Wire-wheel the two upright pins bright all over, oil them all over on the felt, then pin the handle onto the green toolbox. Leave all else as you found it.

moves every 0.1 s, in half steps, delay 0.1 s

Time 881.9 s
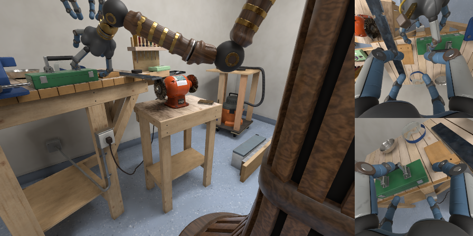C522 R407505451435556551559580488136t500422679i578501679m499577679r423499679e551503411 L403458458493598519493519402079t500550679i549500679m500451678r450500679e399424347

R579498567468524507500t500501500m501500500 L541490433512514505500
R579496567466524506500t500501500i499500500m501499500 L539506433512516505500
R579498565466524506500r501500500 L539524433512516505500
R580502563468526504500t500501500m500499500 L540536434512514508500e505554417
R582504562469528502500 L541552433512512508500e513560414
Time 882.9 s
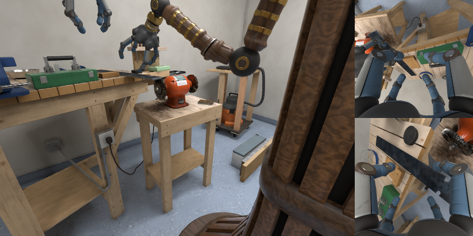C522 R450507483450577540530558424132t500424679i577500679m500576679r423499679e564507413 L420474429488590541469536412079t500550679i549500679m500451678r450500679e402450308

R588514557473530501500
R591514554474532499500
R592514549474532499500 L504496498
R593516548474532499500
R593520548476532498500 L504498498
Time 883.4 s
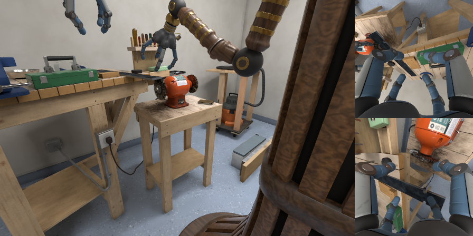C522 R478513499461586531500534406132t500424679i577500679m500576679r423499679e569508416 L420474429489591541470536412079t500550679i549500679m500451678r450500679e403450307

R593522548476532498500
R595522546477534496500
R597524546480536496500
R597526543480534496500
R598528542480534496500
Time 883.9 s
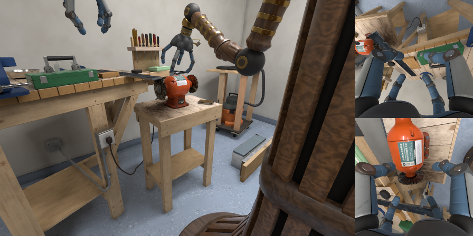C522 R502519511470593524472515405132t500424679i577500679m500576679r423499679e572508419 L420474429489591541470536412079t500550679i549500679m500451678r450500679e403450307

R600530543481536494500
R601532542482536493500
R601532539482536493500
R601532536484536491500
R604534536484536491500
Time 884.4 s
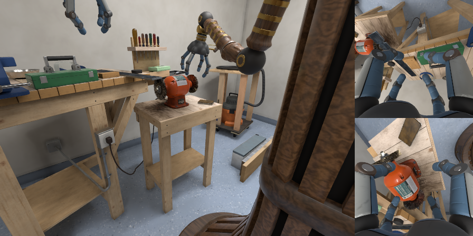C522 R530528522482597514441501419132t500424679i577500679m500576679r423499679e575507424 L420474429489591541470536412079t500550679i549500679m500451678r450500679e403450307

R605538534485538490500
R605540534488538490500
R606540533488536490500
R607542531488536490500
R603542527489536488500
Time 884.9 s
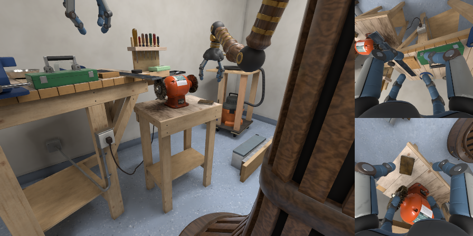C522 R560540531493600504416497445132t500424679i577500679m500576679r423499679e577505430 L420474429489591541470536412079t500550679i549500679m500451678r450500679e403450307

R580532521493528489500
R552520513496518492500
R525508505e492496506
hold
hold
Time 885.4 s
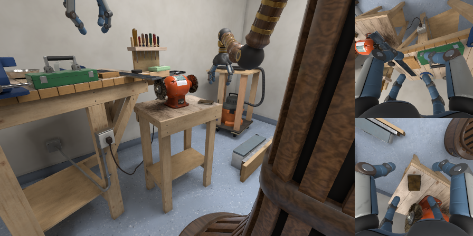C522 R575547536500600499408499462132t500424679i577500679m500576679r423499679e578503435 L420474429489591541470536412079t500550679i549500679m500451678r450500679e403450307

hold
hold
hold
R500500497
hold
hold
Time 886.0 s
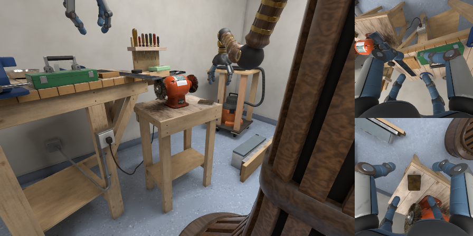C522 R575547535500600500408500461132t500424679i577500679m500576679r423499679e578504435 L420474429489591541470536412079t500550679i549500679m500451678r450500679e403450307

hold
R501504498 L501504498
R501514498e499516504 L501514498e497514503
R501528498e499532504 L501528498e497528503
R501542498e499540502 L501542498e500540503
R500550500e500540500 L501550498e503546500
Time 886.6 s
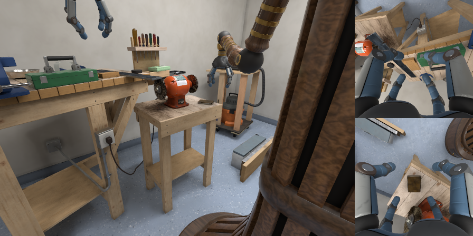C522 R575552535500600500408500461132t500424679i577500679m500576679r423499679e578507435 L420479429489591541470536412079t500550679i549500679m500451678r450500679e403454307

R501546498e499540502 L503546497e502546501
R501540498e499540502 L503540497e500542503
R501538498e499540502 L501538498e500540503
R501540498e499540502 L501540498e500540503
R501538498e497540503 L501536498e499540504
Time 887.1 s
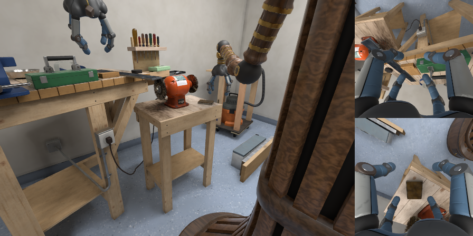C522 R575565535500600500408500462132t500424679i577500679m500576679r423499679e578519435 L420492429489591541470536412079t500550679i549500679m500451678r450500679e403466307

R501538498e497540503 L501538498e499540504
R501538498e497540503 L501540498e500540503
R501536498e497540503 L501538498e500540503
R501528498e496538505 L501526498e498534506
R501514498e498524506 L501512498e495520506
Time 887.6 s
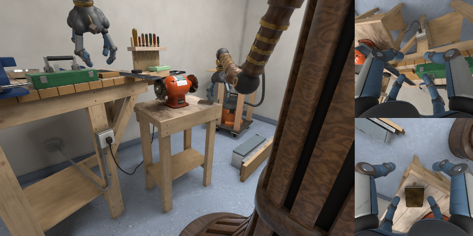C522 R575576535500600500408500461132t500424679i577500679m500576679r423499679e578530435 L420503429489591541470536412079t500550679i549500679m500451678r450500679e403477307

hold
hold
hold
hold
hold
R500506497
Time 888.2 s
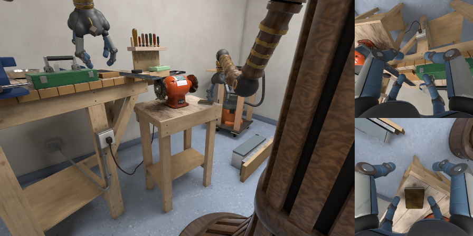C522 R575577535500600500408500461132t500424679i577500679m500576679r423499679e578534435 L420504429489591541470536412079t500550679i549500679m500451678r450500679e402480307

R498512496
R500518494
R500522494
R500522494
R500520497t500503500i498500499m500497500r502501500
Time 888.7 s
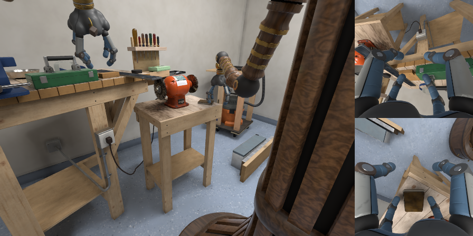C522 R575581535500600500408500462132t500424679i577500679m500576679r423499679e578534434 L420504429489591541470536412079t500550679i549500679m500451678r450500679e402480307

R501514498t500509500i493500499m500492500r508501500
R501508498t500512500i489500500m500488500r512500500
Rt500511500i488500500m500489500r512500500
Rt500502500i496500500m500497500r503500500
Rt500506499i491500499m500491499r509500499
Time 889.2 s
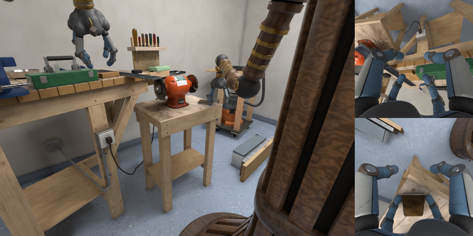C522 R575584534500600500408500461109t500436679i566500679m500565679r434500679e579535432 L420504429489591541470536412079t500550679i549500679m500451678r450500679e402480307

Rt500509498i486500497m500485497r515500497
Rt500513498i482500497m500481497r519500497
Rt500508499i488500498m498485497r515502497
Rt500494502i508500502m496504501r498504501
Rt500491502m495507501r495505501
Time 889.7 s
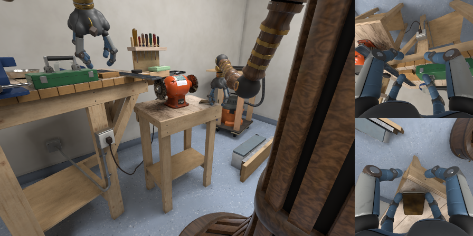C522 R575584534500600500408500461090t500447677i550500676m505556678r442495678e579535432 L420504429489591541470536412079t500550679i549500679m500451678r450500679e402480307

Rm494508501r494506501
R500498500m495504501r497505501
Rr499504500
Rm497500500
Rr502502500
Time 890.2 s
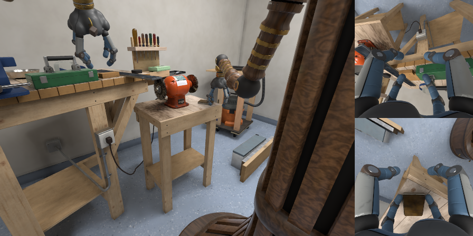C522 R575584535500600500408500461107t500438679i561500679m499565679r435501679e579535433 L420504429489591541470536412079t500550679i549500679m500451678r450500679e402480307

Rm499497499
Rr503501499
R497498503m499496499r504501499
R492496512500498500500m499495500r505501499
R488496524500494500500m499495500r505501500
R486496532502488501500m499495500r505501500
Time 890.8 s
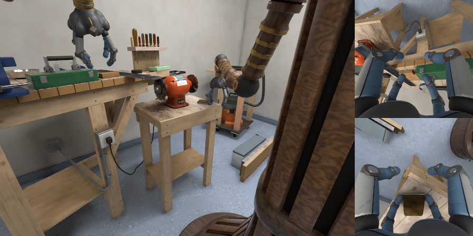C522 R573584537500600500408500460106t500438679i561500679m500564679r436501679e578534434 L420504429489591541470536412079t500550679i549500679m500451678r450500679e402480307

R485496542502484501500
R485496548500482500500m498495499
R484496550501480498500r504501499
R484498550503480500500m498495499
R483498551502482501500r505502499
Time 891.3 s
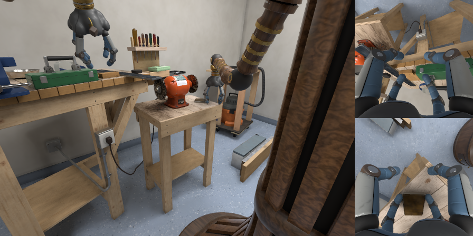C522 R569584549501600500416500445105t500438679i561500679m501562679r438499679e575529445 L420504429489591541470536412079t500550679i549500679m500451678r450500679e402480307

R483496548502482501500
R481496547502482501500
R478496544502482501500m497495499
R474496543503484500500
R470498538503486500500r504503499
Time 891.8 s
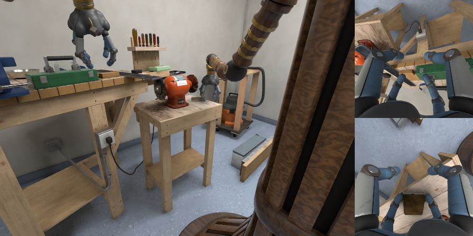C522 R563584563500600499427500431104t500438679i561500679m501562679r438499679e573520459 L420504429489591541470536412079t500550679i549500679m500451678r450500679e402480307

R469498537502486501500m496495500
R469496537502486501500
R469496537502486501500
R469496537502488501500r504504500
R470496535503488500500
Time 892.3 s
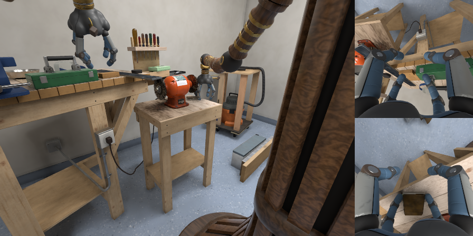C522 R554584574500600499438499422103t500438679i561500679m501561679r438499679e570510470 L420504429489591541470536412079t500550679i549500679m500451678r450500679e402480307

R474496533503488500500m496496499
R479498527502490501500
R486498520502494501500
R492498509502496501500
R496498502m496496499
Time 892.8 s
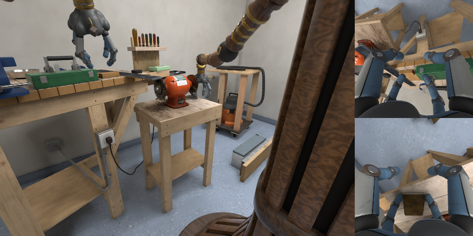C522 R548584583500600500445500417104t500438679i561500679m500562679r438500679e568498480 L420504429489591541470536412079t500550679i549500679m500451678r450500679e402480307

Rr505504499
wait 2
Rm496496500
hold
R501496496
Rr505503499
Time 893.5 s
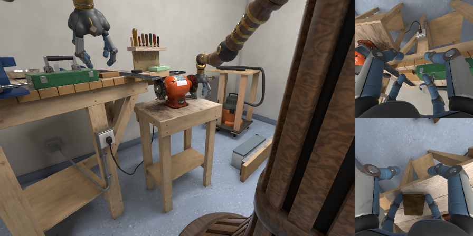C522 R548584583500600500445500416104t500438679i561500679m500562679r438500679e567498481 L420504429489591541470536412079t500550679i549500679m500451678r450500679e402480307

hold
Rm496495499
hold
Rt500499500i502500500m496496499r504503499
Rt500493500i507500500m496502499r498503499
Rt500490500i510500500m496508499r492503500
Rm497509500r491503500
Rm499508500r492502500
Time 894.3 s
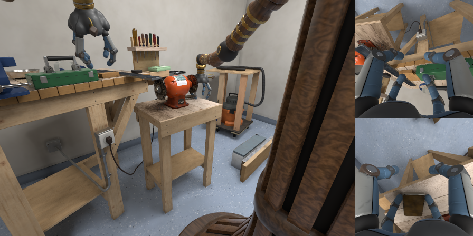C522 R548584583500600500445500416113t500433679i566500679m498565678r435501678e567498481 L420504429489591541470536412079t500550679i549500679m500451678r450500679e402480307

Rm502504500r496499500
Rm503501500r498498500
Rm503500500r500497500
hold
hold
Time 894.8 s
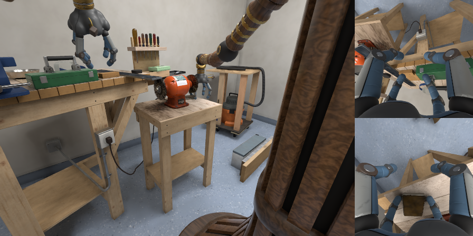C522 R548584583500600500445500416124t500428679i571500679m499572679r428500679e567498481 L420504429489591541470536412079t500550679i549500679m500451678r450500679e402480307

hold
R504496498
R510496498
R521496500
R531496503
R537494506
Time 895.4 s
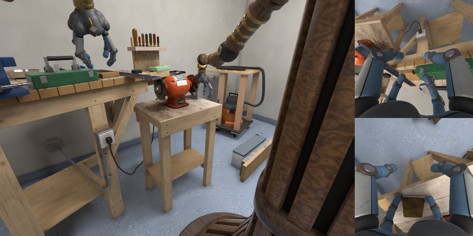C522 R551584583500600500445500416124t500428679i571500679m500572679r428500679e568498481 L420504429489591541470536412079t500550679i549500679m500451678r450500679e402480307

R540494505500502500500
R536496504500520500500
R529496503500544500500
R521496503500568500500
R517496501501584498500
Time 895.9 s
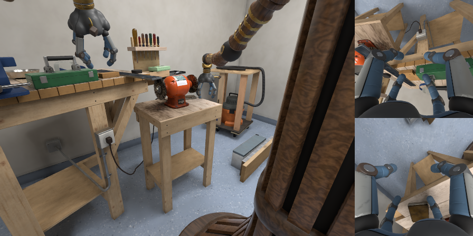C522 R560584585499600500427500432124t500428679i571500679m500572679r428500679e572498482 L420504429489591541470536412079t500550679i549500679m500451678r450500679e402480307

R514496499500576497500
R510496498498558499500
R506496500500534500500
hold
hold
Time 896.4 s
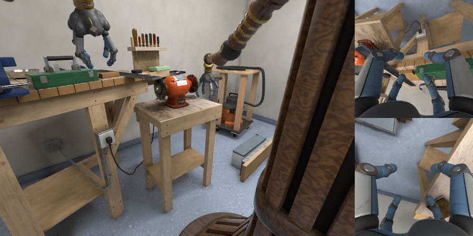C522 R563584586500600500402500480124t500428679i571500679m500572679r428500679e572497483 L420504429489591541470536412079t500550679i549500679m500451678r450500679e402480307

R498498493
R495498490e488500498
R492498488e485502495
R488498487
R485498490
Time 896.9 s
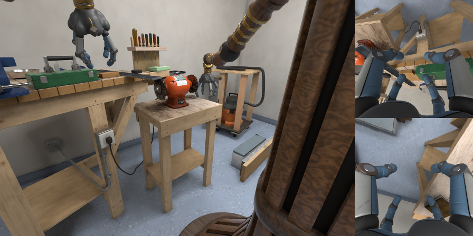C522 R562584585500600500402500479124t500428679i571500679m500572679r428500679e570498481 L420504429489591541470536412079t500550679i549500679m500451678r450500679e402480307

R481500492
R475498492
R470498493
R468498491
R468496491
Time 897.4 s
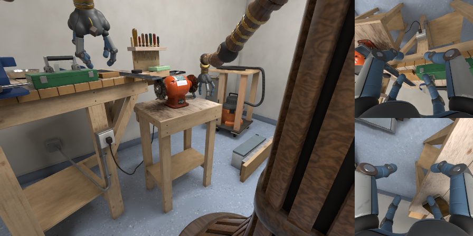C522 R555584583500600500402500479124t500428679i571500679m500572678r428500679e567499480 L420504429489591541470536412079t500550679i549500679m500451678r450500679e402480307

R468496491
R467498493
R467498493
R468496491
R480496493
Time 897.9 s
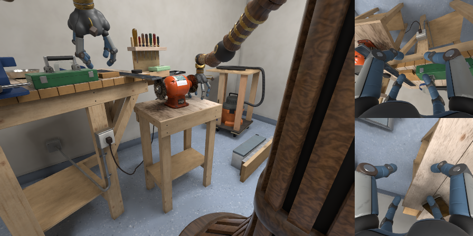C522 R545584582500600500402500479124t500428679i571500679m500572678r428500679e563498479 L420504429489591541470536412079t500550679i549500679m500451678r450500679e402480307

R491498495
R497498497
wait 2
Rm500500501
R503496497
R508494499
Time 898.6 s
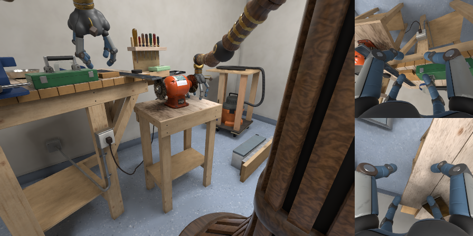C522 R543584581500600500402500479124t500428679i571500679m500572679r428500679e562498479 L420504429489591541470536412079t500550679i549500679m500451678r450500679e402480307

R516492500
R524486502
R533480502m500500499
R540466502
R544452504500502500500
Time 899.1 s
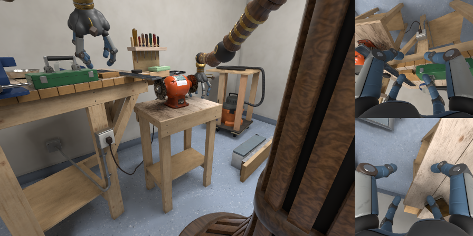C522 R548581582500600500402500479124t500428679i571500679m500572679r428500679e564499479 L420504429489591541470536412079t500550679i549500679m500451678r450500679e402480307

R546444495503506503500
R547442482507510504500t500497500i503500500m500503500r497500500
R541448467510514506500t500492500i509500500m500508500r492500500
R535454453512518510500t500487500i513500500m500513500r487500500
R534456445515520513500
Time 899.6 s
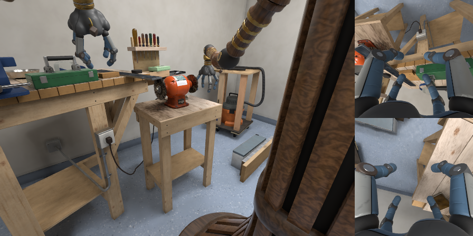C522 R561566578496600507401497488133t500423679i576500679m500576679r424500679e568512467 L420504429489591541470536412079t500550679i549500679m500451678r450500679e402480307

R535454438517524514500t500494500
R537452432517528517500
R538448425517528520500e511552420
R541446424517528523500
R532456438514524520500
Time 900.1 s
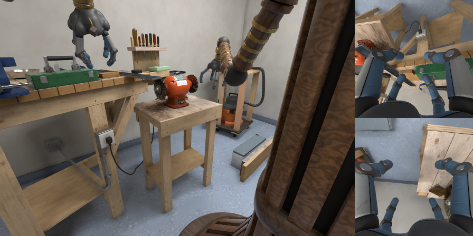C522 R570554563486596525402483508150t500415679i584500679m500585679r415500679e571526449 L420504429489591541470536412079t500550679i549500679m500451678r450500679e402480307

R525470455508516515500
R512486476504508508500 L501500498
R502496494
R500500500
hold
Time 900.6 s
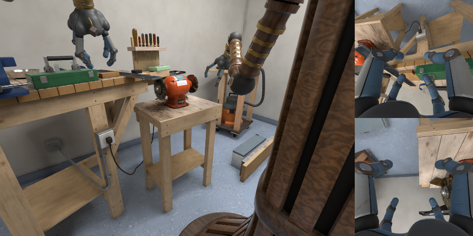C522 R575546553479591536406471519150t500415679i584500679m500585679r415500679e575532438 L420504429489591541470536412079t500550679i549500679m500451678r450500679e402480307

hold
hold
hold
hold
hold
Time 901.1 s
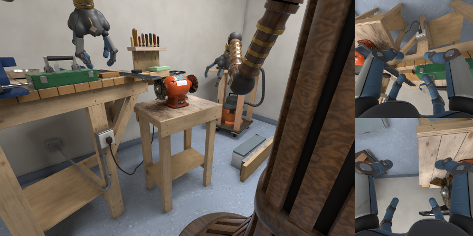C522 R575546553479591535406471519150t500415679i584500679m500585679r415500679e575532438 L420504429489591541470536412079t500550679i549500679m500451678r450500679e402480307

hold
hold
hold
hold
hold
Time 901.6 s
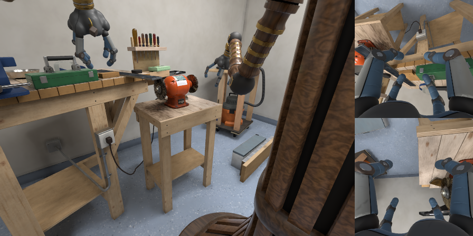C522 R575546553479591535406471519150t500415679i584500679m500585679r415500679e575532438 L420504429489591541470536412079t500550679i549500679m500451678r450500679e402480307

done
